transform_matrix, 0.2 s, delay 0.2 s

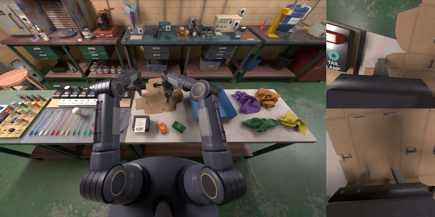R 635 -29 21, 0 -1 -100, 98 18 0, 63. L 680 191 21, 8 1 -100, 19 -98 0, 0. Base. Head 0 54. Camera 48 1 690, 58 0 -81, 0 -100 0
right matrix: -0.179 0.984 -0.002 0.635 0.984 0.179 -0.007 -0.029 -0.007 -0.003 -1.000 0.021; gripper: 0.063
left matrix: 0.979 0.189 0.078 0.680 0.189 -0.982 0.011 0.191 0.078 0.004 -0.997 0.021; gripper: 0.000
base: 0.000 0.000 0.000
head: 0.001 0.943

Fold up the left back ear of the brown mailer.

right matrix: -0.184 0.983 0.003 0.630 0.983 0.184 -0.005 -0.031 -0.006 0.002 -1.000 -0.003
left matrix: 0.979 0.190 0.078 0.679 0.189 -0.982 0.012 0.191 0.079 0.003 -0.997 0.021
head: -0.001 0.943
